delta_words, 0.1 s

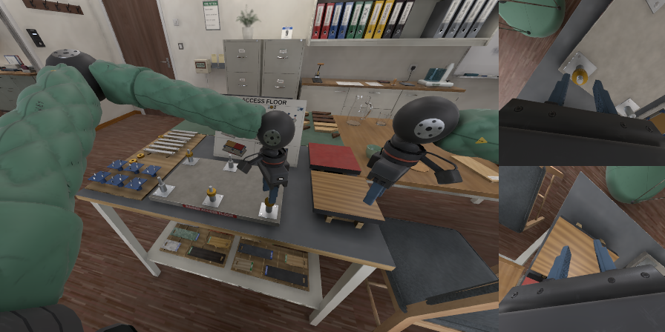R 332 331 309, 0 100 0, -82 0 -57, 42. L 59 372 358, 0 100 0, -26 0 97, 43. Base. Camera 454, 0 60 80, 100 0 0

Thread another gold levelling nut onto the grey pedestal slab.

R left 14 down 1 away 2 ccw 9 L left 42 up 17 away 21 ccw 6 B500500500
